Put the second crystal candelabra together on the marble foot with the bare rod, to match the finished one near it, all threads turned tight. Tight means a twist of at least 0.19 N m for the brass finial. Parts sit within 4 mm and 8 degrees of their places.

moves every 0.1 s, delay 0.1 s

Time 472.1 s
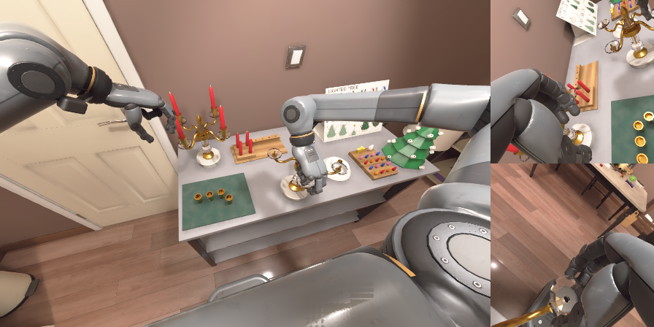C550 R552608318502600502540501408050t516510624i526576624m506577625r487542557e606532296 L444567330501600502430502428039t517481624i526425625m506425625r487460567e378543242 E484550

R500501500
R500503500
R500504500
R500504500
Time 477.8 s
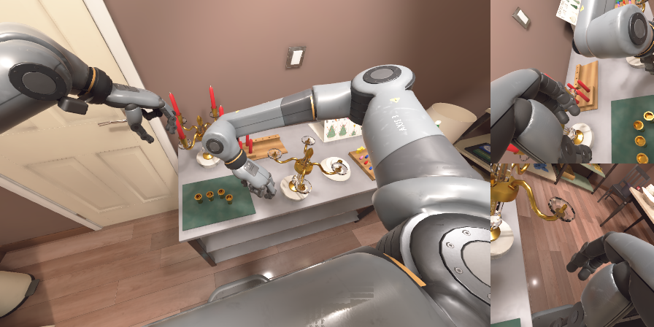C550 R508619317502600501593499464065t517506624i527587625m506587625r487540567e558539322 L444567330501600502430502428039t517481624i526425625m506425625r487460567e378543242 E484550

R470523507500482501500
R472524508500482501500
R474525509500482500500
R475525509500481500500
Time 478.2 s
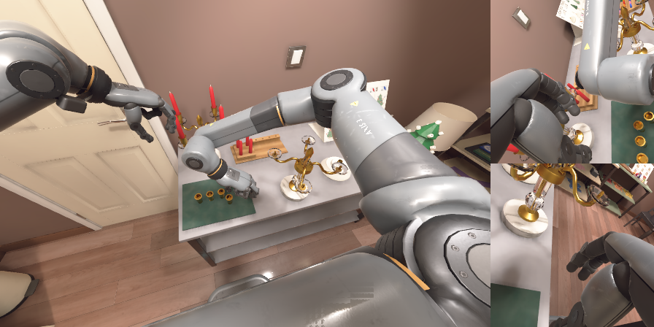C550 R496629321502600501600499491065t517506624i527587625m506587625r487540567e543543322 L444566330501600502430502428039t517481624i526425625m506425625r487460567e378543242 E484550

R477525509500481500500
R480525509500482500500
R487522509500484501500
R493519507500487501500
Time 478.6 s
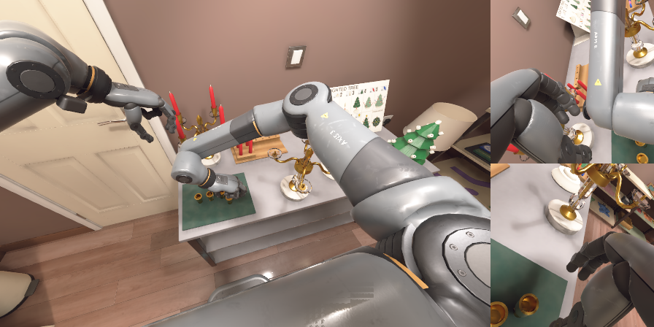C550 R486640325502600500598498519065t517506624i527587625m506587625r487540567e533548320 L444566330501600502430502428039t517481624i526425625m506425625r487460567e378543242 E484550

R497511504500493500500
hold
hold
R500500500501500501500
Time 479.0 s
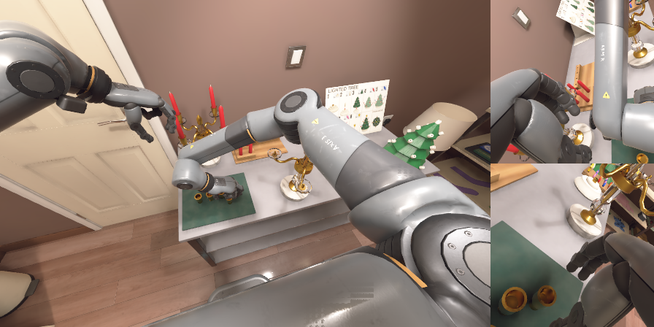C550 R485644326502600500596498528065t517506624i527587625m506587625r487540567e531550320 L444566330501600502430502428039t517481624i526425625m506425625r487460567e378543242 E484550

R500500500
R501500500500500500500
Rt500503500i500499500m500497500
Rt500509500i499494500m500492500
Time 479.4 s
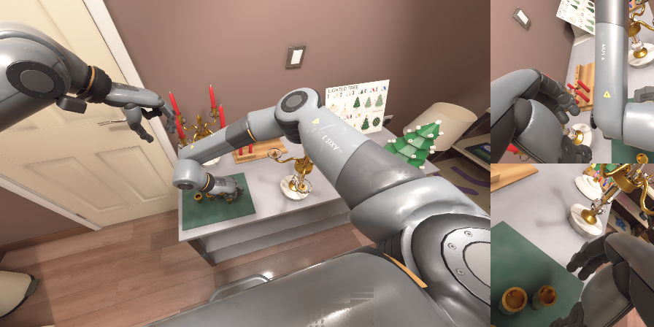C550 R485644326502600501596498528064t517506624i527587625m506587625r487540567e531549320 L444566330501600502430502428039t517481624i526425625m506425625r487460567e378543242 E484550

Rt500512500i499490500m500488500
Rt500512500i499490500m500489500
Rt500503500i499494500m500494500
Rt500502500i500495500m500497500
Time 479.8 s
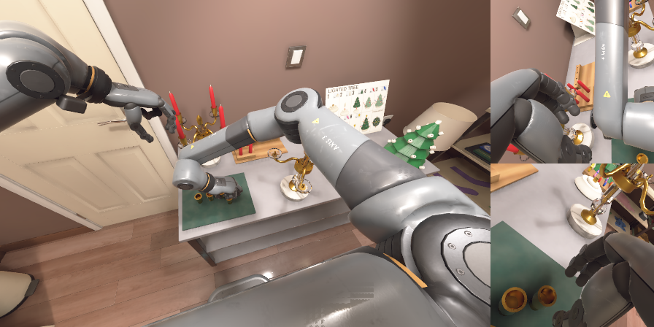C550 R485644326502600501596498528041t517518624i526577625m506575625r487540567e531549320 L444566330501600502430502428039t517481624i526425625m506425625r487460567e378543242 E484550

Rt500498500i500498500
Rt501504499i500496499m500497499r500500499
R500501500t500501500i500499500m500499500r500500501
R500507503t500503500i500497500m500498500r500500501
R501513507t500508499i500496499m500496499r500500498
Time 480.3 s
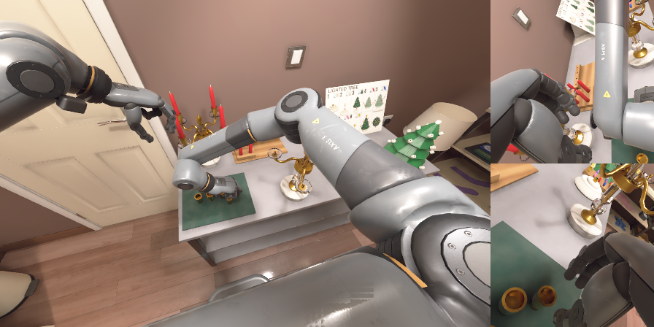C550 R485644326502600501596498528037t517519623i526573625m506572625r487540567e531550320 L444566330501600502430502428039t517481624i526425625m506425625r487460567e378543242 E484550

R502518509t500501500i500500499m500501500r500500499
R501520508i500502500m500502500r500499500
R501519505r500500501
R500516502
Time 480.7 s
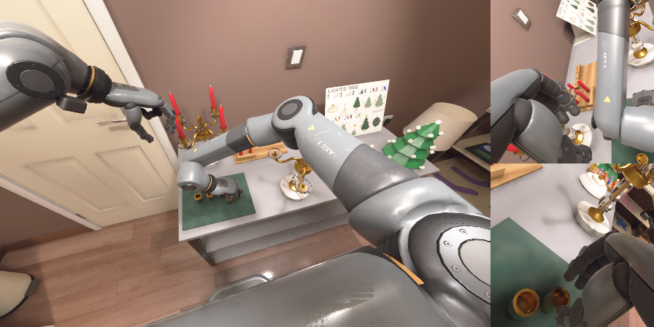C550 R485652330502600500596498527035t517522623i526573624m506573624r487540566e530555319 L444566330501600502430502428039t517481624i526425625m506425625r487460567e378543242 E484550

R500513501
R500510500
R500505500
hold
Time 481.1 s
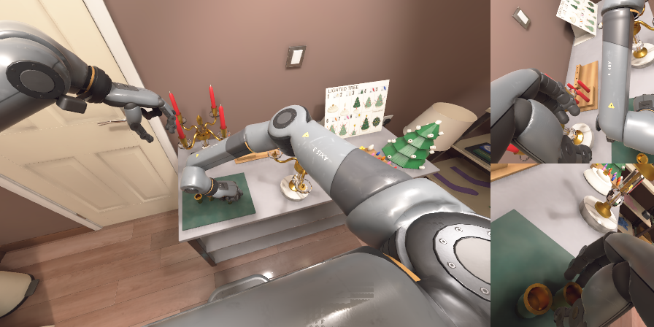C550 R485658330502600501596498528036t517521623i526573625m506573624r487540566e529558318 L444566330501600502430502428039t517481624i526425625m506425625r487460567e378543242 E484550

hold
hold
Rt500505500i500495500m500495500
hold
Rt500505500i499495500m500495500
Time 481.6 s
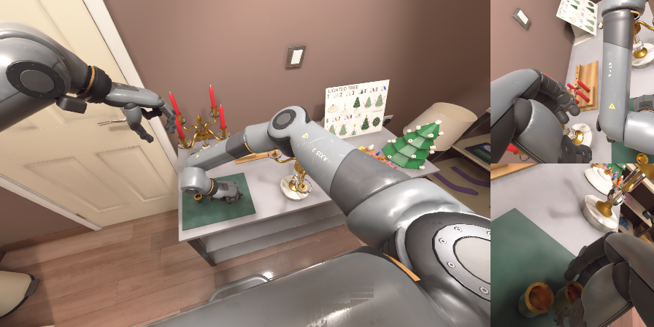C550 R485658330502600501596498528030t517524623i526570625m506570625r487540566e529558318 L444566330501600502430502428039t517481624i526425625m506425625r487460567e378543242 E484550

Rt500504500i499495500m500495500
Rt500504500i499495500m500495500
Rt500499500i499494500m500495500
Ri499494500m500501500
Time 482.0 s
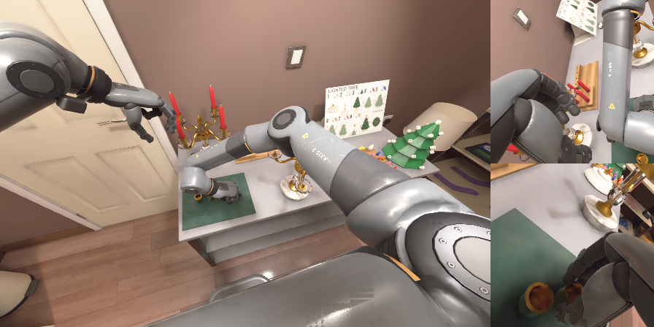C550 R486658330502600501596498528023t517526624i525565625m506566625r487540566e529558318 L444566330501600502430502428039t517481624i526425625m506425625r487460567e378543242 E484550

Rt500505499i500498499m500498499
Rt501514497i500497498m500496498r500500498
Rt502517496i500496498m500493497r500500497
Rt501512497i500496499m500494498
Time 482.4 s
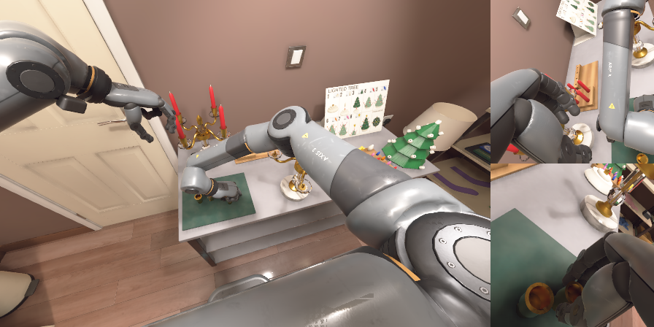C550 R485658330502600501596498528021t517527623i525564624m506566625r487540565e529558318 L444566330501600502430502428039t517481624i526425625m506425625r487460567e378543242 E484550

Rt501512497i500494498r500500497
Rr500500497
Rm500493497
Rr500500497
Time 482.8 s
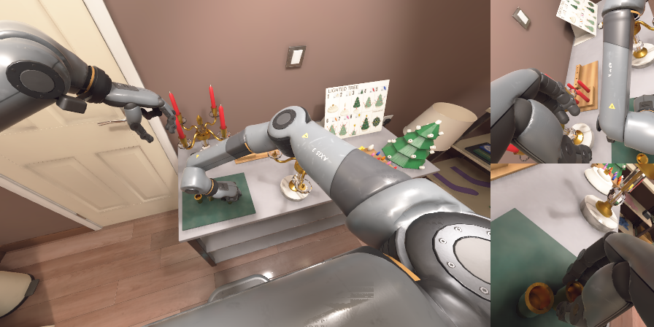C550 R485658330502600501596498528021t517527623i525564624m506566625r487540561e529558318 L444566330501600502430502428039t517481624i526425625m506425625r487460567e378543242 E484550

R500497499
R500493499
R502485500m500494498r500501498
R504476501
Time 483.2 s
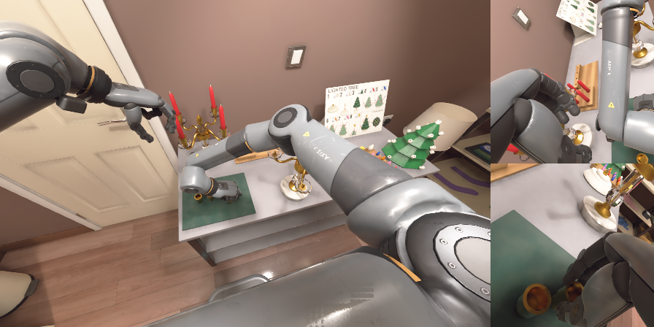C550 R486655330502600501596498528021t517527623i525564624m506565624r487540559e530556319 L444566330501600502430502428039t517481624i526425625m506425625r487460567e378543242 E484550

R510467503t501513497m500493498r500501498
R518460505499500500500t501515496i499493498m500492497r500501499
R525456506t501517495i499492498m500491497r500501499
R529455507r500501499
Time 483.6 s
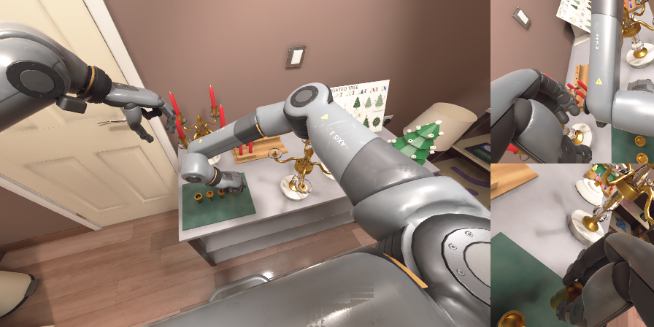C550 R493638332501600500596499528021t517528623i525564624m506565624r487542557e540544322 L444566330501600502430502428039t517481624i526425625m506425625r487460567e378543242 E484550

R530457508t502517495
R531457509
R532459509499500500500
R534460510
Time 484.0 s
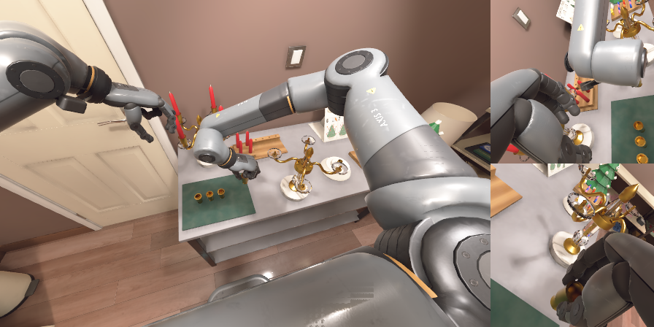C550 R506619336501600500596500528020t517528623i525564624m506565625r486543556e557530321 L444566330501600502430502428039t517481624i526425625m506425625r487460567e378543242 E484550

R536461512
R537463514499500499500
R538467516
R540471518e536483481
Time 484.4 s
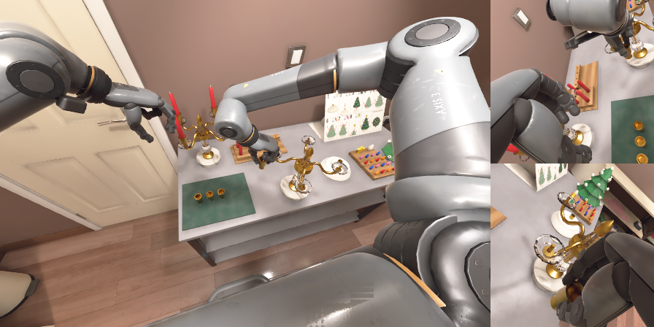C550 R522604342501600499596500528020t517528623i525564624m506565625r486543556e574521315 L444566330501600502430502428039t517481624i526425625m506425625r487460567e377543242 E484550

R543476521e535487480
R544482524499500500500e531493481
R545488526
R544494528
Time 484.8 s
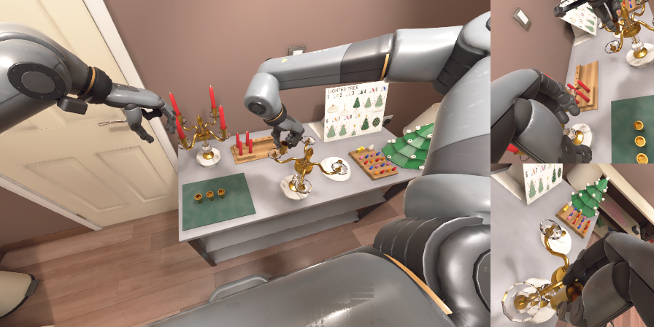C550 R541596352500600497596501528020t517528623i525564624m506565625r486543556e589517306 L444567330501600502430502428039t517481624i526425625m506425625r487460567e377543242 E484550

R544500529
R544504530
R542508530500501500500
R540511528
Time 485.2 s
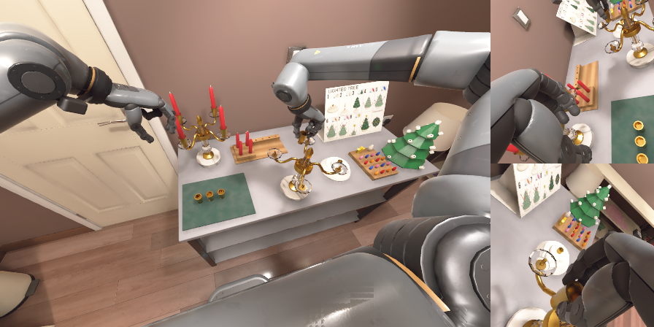C550 R560597364500600497596501527020t517528623i525564624m506565625r486543556e596520301 L444567330501600502430502428039t517481624i526425625m506425625r487460567e377543242 E484550

R533510524
R524508518
R513505510
R505502503
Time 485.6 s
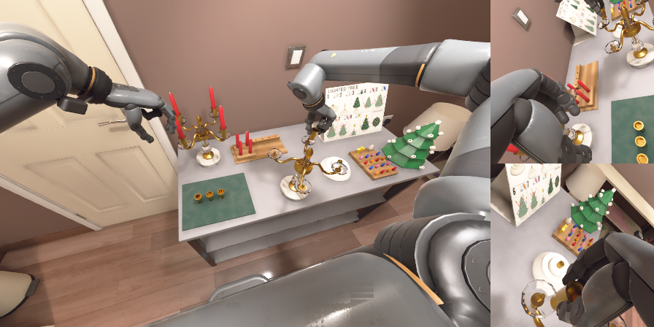C550 R571601372500600496596501527020t517528623i525564624m506565625r486543556e598522301 L444567330501600502430502428039t517481624i526425625m506425625r487460567e377543241 E484550

hold
hold
hold
R499500502
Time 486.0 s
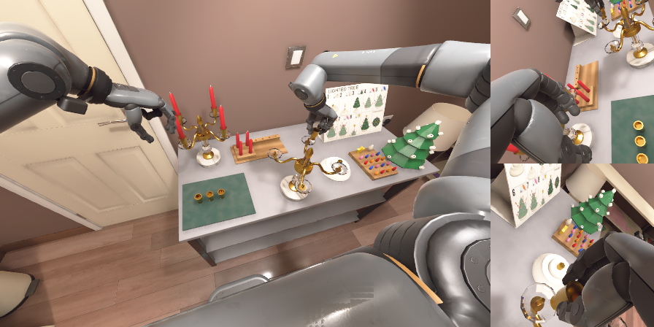C550 R572601372500600497596501527020t517528623i525564624m506565625r486543556e598522301 L444567330501600502430502428039t517481624i526425625m506425625r487460567e378543242 E484550

R498501504499500499500
R497501505
R497502504
R498502504499499499500
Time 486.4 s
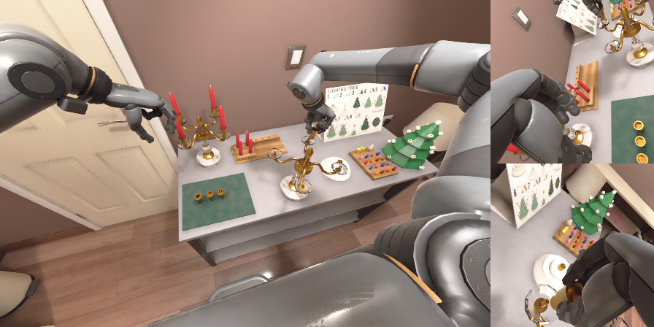C550 R571602374501600496596500527020t517528623i525564624m506565625r486543556e596523303 L444567330501600502430502428039t517481624i526425625m506425625r487460567e378543241 E484550

R498502504
R498502505499500499500
R498502505e493499505
R498503503e495498503
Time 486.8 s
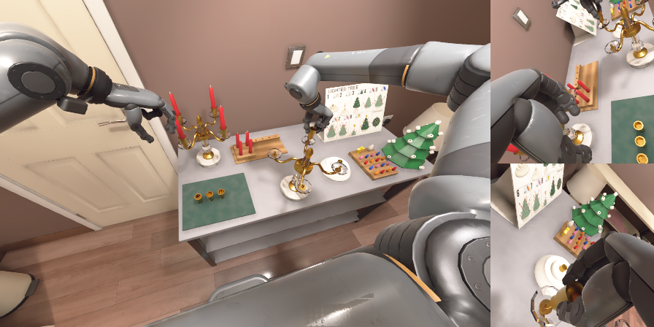C550 R570603376503600494596499528020t517528623i525564624m506565625r486543556e593523305 L444567330501600502430502428039t517481624i526425625m506425625r487460567e377543242 E484550

R499503501500500500500
R500504499
R501504499
R501504500
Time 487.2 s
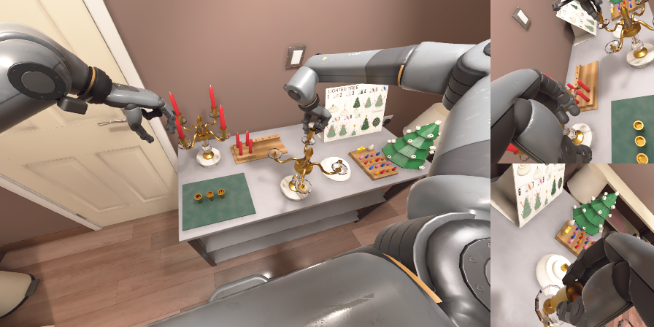C550 R570605376503600494596499528020t517528623i525564624m506565625r486543556e593524306 L444567330501600502430502428039t517481624i526425625m506425625r487460567e378543242 E484550

R500504500m500490496
R499504499
R499504499
R500505500
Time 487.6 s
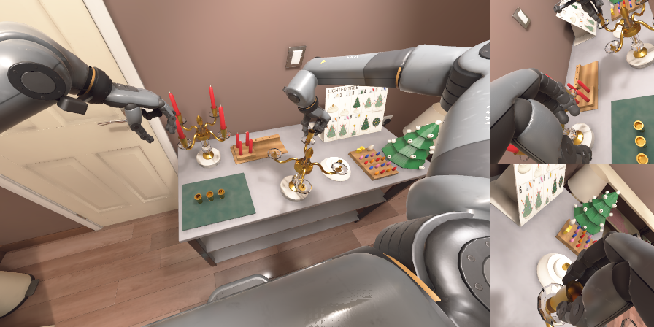C550 R570607376503600494596499528020t517528623i525564624m506565624r486543556e592524306 L444567330501600502430502428039t517481624i526425625m506425625r487460567e378543242 E484550

R500505500
R500505499
R500505499
R500503500
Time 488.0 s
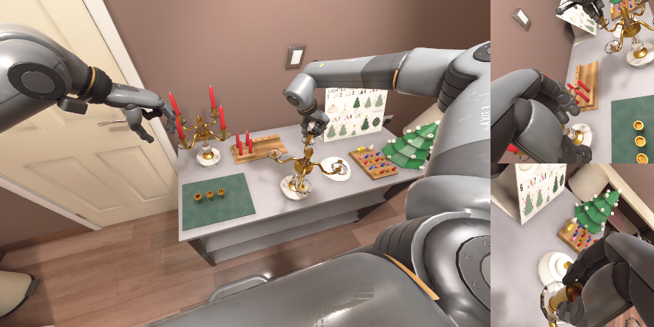C550 R570609376503600494596499528020t517528623i525564624m506565624r486543556e592525307 L444567330501600502430502428039t517481624i526425625m506425625r487460567e377543242 E484550

R500499500
hold
hold
hold
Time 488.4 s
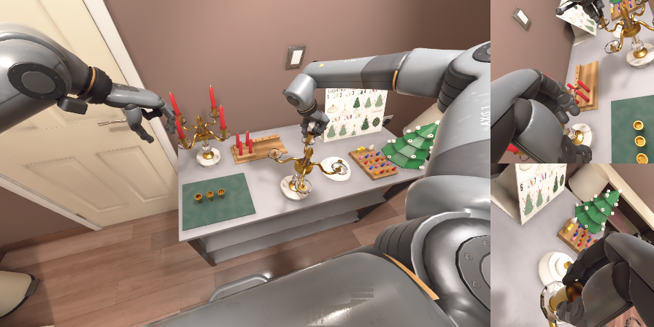C550 R570609376503600494596499528020t517528623i525564624m506565624r486543556e592525307 L444567330501600502430502428039t517481624i526425625m506425625r487460567e377543242 E484550

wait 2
Rt501511498i500495499m500494498
Rt500503500i500499500m500498500
Rt500499500i500501500m500501500
Rt500499500i500501500m500501500
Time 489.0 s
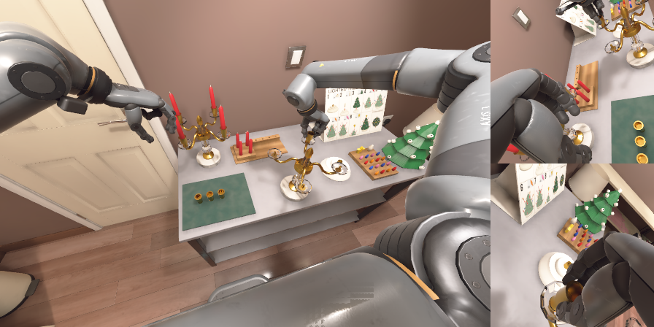C550 R570609376503600494596499528023t517526624i525565625m506566625r486543556e592525307 L444567330501600502430502428039t517481624i526425625m506425625r487460567e378543242 E484550

Rt500498500i500502500m500502500
Rt500498500i500503500m500502500
Rt500493500i501508500m500508500r500499502
Rt500493500i501509500m500508500r500499505
Rr500500506
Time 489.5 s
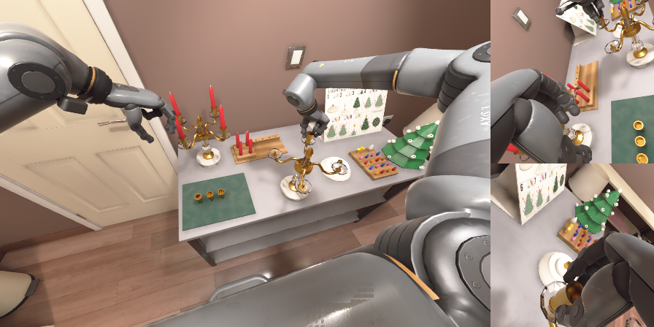C550 R570609376503600494596499528036t517521624i526572625m506573625r487542558e592525307 L444567330501600502430502428039t517481624i526425625m506425625r487460567e378543242 E484550

Rr500499505
Rr500499505
Rr500499504
hold
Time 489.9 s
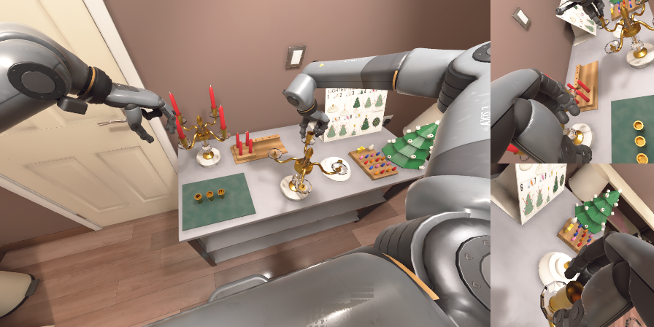C550 R570609376503600494596499528041t517518624i526575625m506576625r487541565e592525307 L444567330501600502430502428039t517481624i526425625m506425625r487460567e378543242 E484550

Rr500500502
R500497500
R500490500
R499483499500499500500
R496480498500496500500
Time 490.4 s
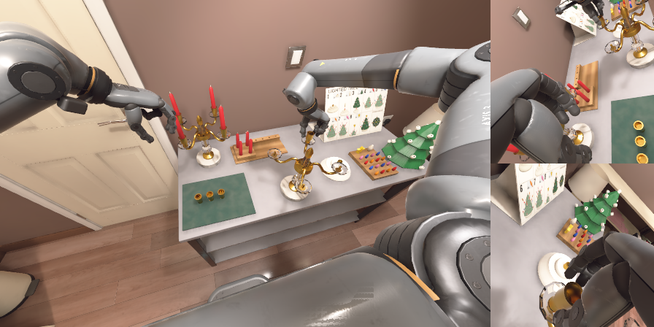C550 R570606376503600494596499528041t517518624i526575625m506576625r487541567e593524305 L444567330501600502430502428039t517481624i526425625m506425625r487460567e378543241 E484550

R489481496500493500500
R476484492500489500500
R463488488501487500500
R455493485501486500500
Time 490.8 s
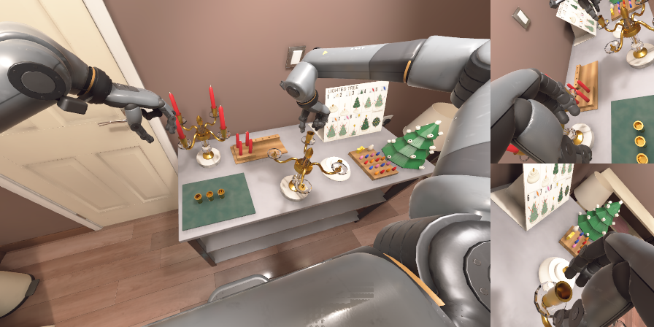C550 R562599374503600495592499540041t517518624i526575625m506576625r487541567e593521304 L444567330501600502430502428039t517481624i526425625m506425625r487460567e377543242 E484550

R452497483501485500500
R451502482500486500500
R451505481500486501500e481495510
R451508481500486501500
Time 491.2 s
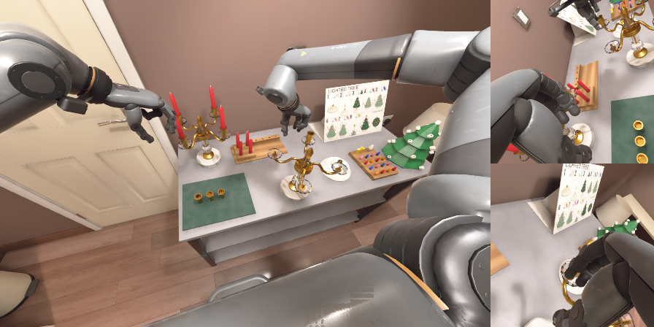C550 R541598367504600497581498559041t517518624i526575625m506576625r487541567e587519308 L444567330501600502430502428039t517481624i526425625m506425625r487460567e378543242 E484550

R453511481501487501500
R454515480501487501500
R456516480500486501500
R457519479500486501500
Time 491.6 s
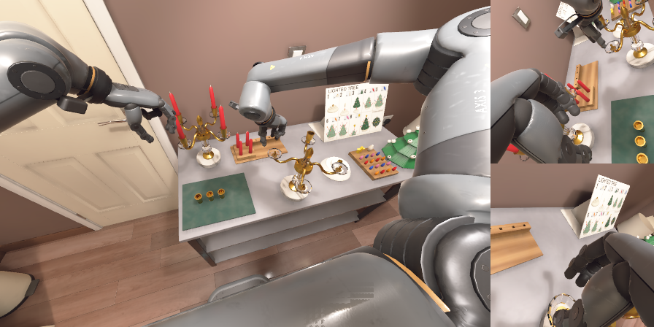C550 R521603358504600499567498574041t517518624i526575625m506576625r487541567e577520313 L444567330501600502430502428039t517481624i526425625m506425625r487460567e378543242 E484550

R458522479501487501500
R459525479501486501500
R461528479500486501500
R464530479500486501500e468512509
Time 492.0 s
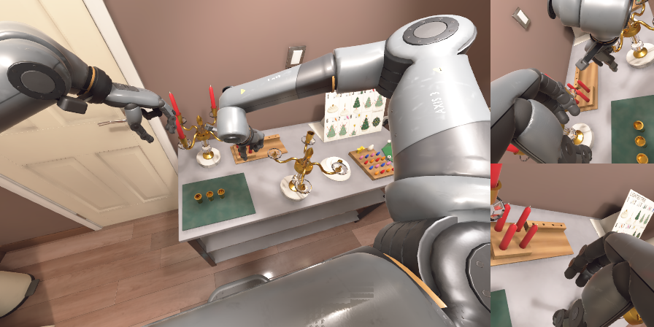C550 R502613349503600500550498587041t517518624i526575625m506576625r487541567e564524318 L444567330501600502430502428039t517481624i526425625m506425625r487460567e378543242 E484550

R466533479501486501500
R468535479501486501500
R471537480500486501500
R475538483500486501500
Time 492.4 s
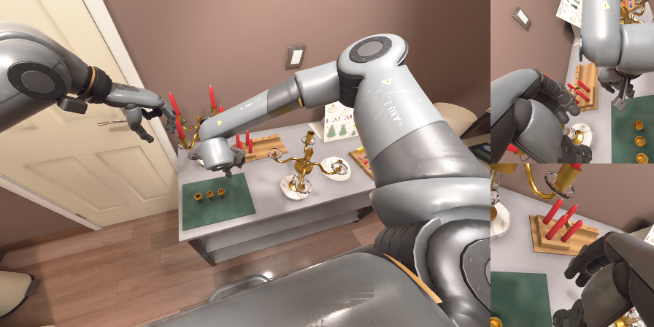C550 R488628340502600501531498595041t517518624i526575625m506576625r487541567e550532321 L444567330501600502430502428039t517481624i526425625m506425625r487460567e378543242 E484550

R480536486501487502500
R486529491501489502500
R493519497500493501500
R498508499
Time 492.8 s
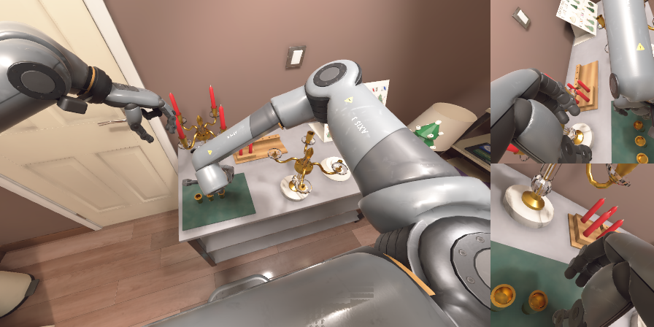C550 R480642335501600502513498599041t517518624i526575625m506576625r487541567e544539322 L444567330501600502430502428039t517481624i526425625m506425625r487460567e378543242 E484550

R500502500500499500500
hold
R500499500
hold
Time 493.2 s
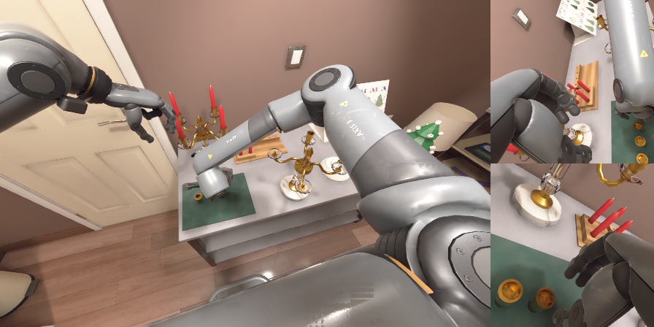C550 R479644335501600502511498599041t517518624i526575625m506576625r487541567e543540322 L444567330501600502430502428039t517481624i526425625m506425625r487460567e378543242 E484550

R500500500t500501500i500499500m500498500
R498505501t500503500i500498500m500498500
R495512502t500501500i500499500
R493518502t500504499i500498499m500497499
R492521502t500501500i500499500m500499500
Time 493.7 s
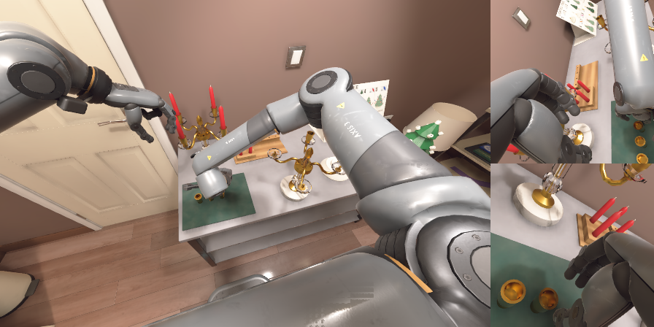C550 R478647336501600502511498599038t517520624i526574625m506574625r487541567e541543322 L444567330501600502430502428039t517481624i526425625m506425625r487460567e377543242 E484550

R494520502
R497517501
R499514500
R501511500
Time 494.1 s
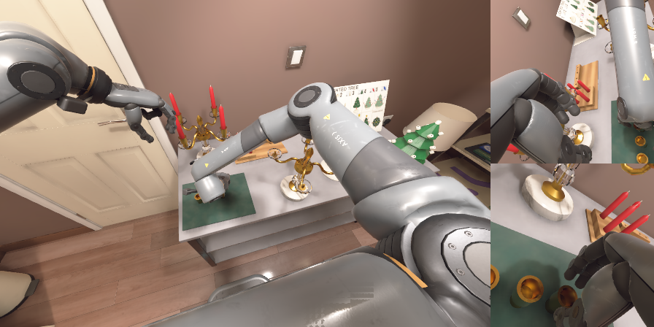C550 R476655336501600502511498599036t517521624i526573625m506573625r487541567e538549321 L444567330501600502430502428039t517481624i526425625m506425625r487460567e378543242 E484550

R501507500
R500503500
hold
hold
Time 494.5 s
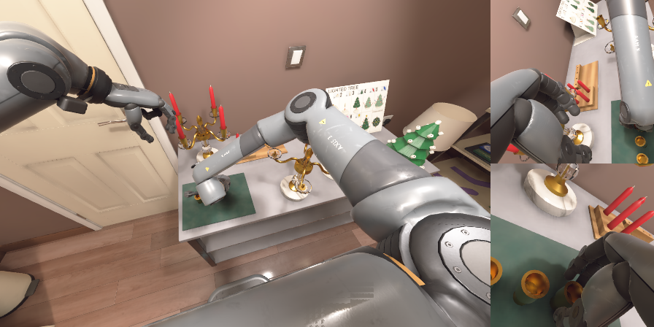C550 R476658336501600502511498599036t517521624i526573625m506573625r487541567e537551321 L444567330501600502430502428039t517481624i526425625m506425625r487460567e378543242 E484550

Rt500501500i500499500m500498500
Rt500505500i500495500m500494500
hold
Rt500505500i500495500m500494500
Rt500504500i500495500m500494500
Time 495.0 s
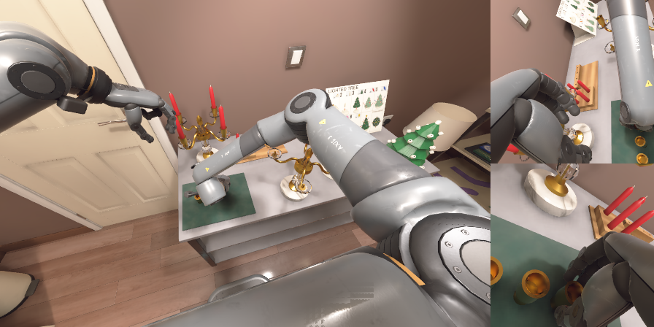C550 R476658336501600502511498599027t517525624i526569625m506568625r487541567e537550321 L444567330501600502430502428039t517481624i526425625m506425625r487460567e378543242 E484550

Rt500504500i500495500m500494500
Rt500499500i499495500m500499499
Ri499494500
Rt501507498i500498499m500495498
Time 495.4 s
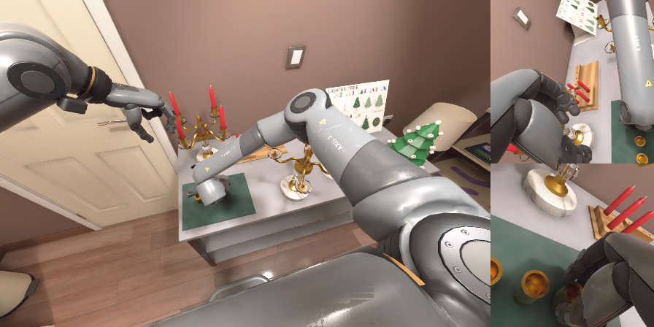C550 R476658336501600502511498599024t517524624i525564625m506565625r487541567e537550321 L444567330501600502430502428039t517481624i526425625m506425625r487460567e378543242 E484550

Rt501514497i500497499m500492498r500500497
Rt501515497
Rt501515497i500495499m500493498r500500497
Ri500494498m500492497r500500497
